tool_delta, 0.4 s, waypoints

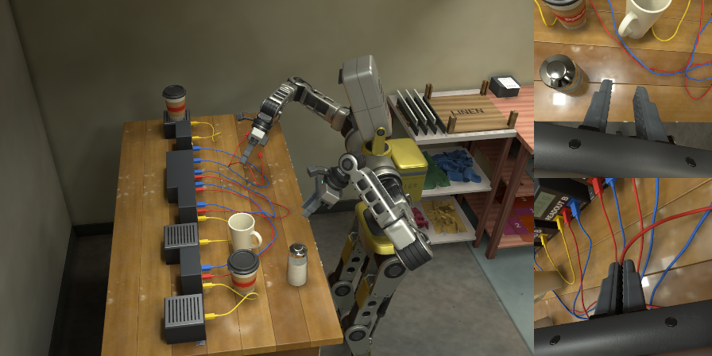R -83 1212 1659, -46 71 -53, -7 57 82, 3. L 117 1110 1277, -57 82 1, 3 0 100, 25. Base. Camera 2411, 0 61 79, 100 0 0

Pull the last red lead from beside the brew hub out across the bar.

R472481568465497471503 L500500500500501500500 B500500500
